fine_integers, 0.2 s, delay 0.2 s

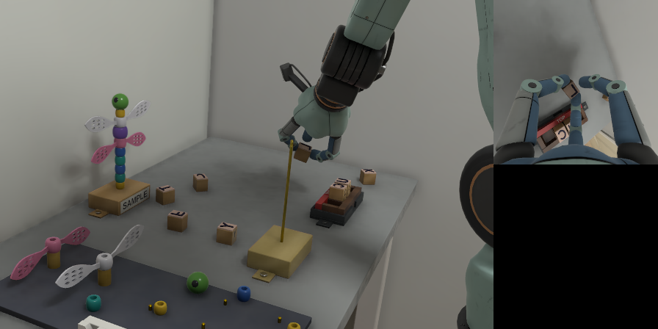R 340 -277 94, 43 -52 -73, -70 -70 9, 21, tips 0 -19 146, 12 7 143, -19 11 146. Base. Camera -33 668 407, 43 -84 -34, -87 -48 7
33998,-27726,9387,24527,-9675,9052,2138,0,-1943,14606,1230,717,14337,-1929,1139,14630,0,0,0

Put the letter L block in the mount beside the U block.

29187,-28801,9316,23421,-11062,6766,613,0,-1416,14399,1247,744,14284,-1434,410,14322,-7,-13,0
